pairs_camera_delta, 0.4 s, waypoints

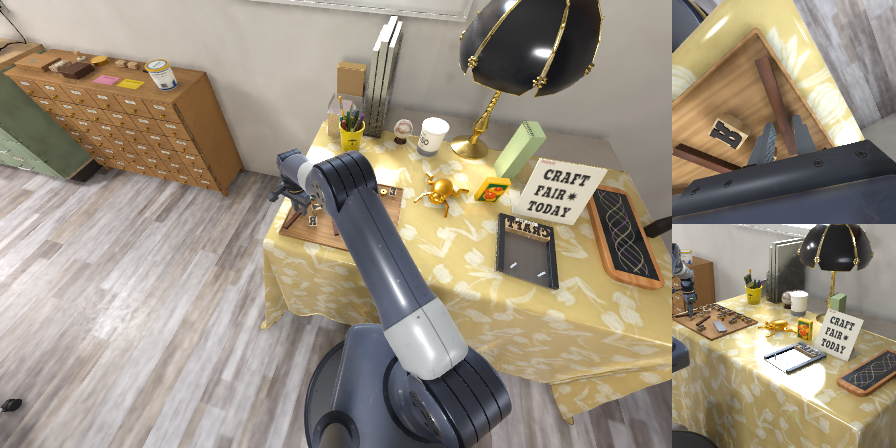R -128 -51 912, 0 55 83, -83 -46 30, 27. Base. Camera 751, 0 -56 -83

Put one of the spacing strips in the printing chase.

position x=+0 y=+0 z=+0 grip=-18 | base forward=+0 left=+0 turn_left=+0.0
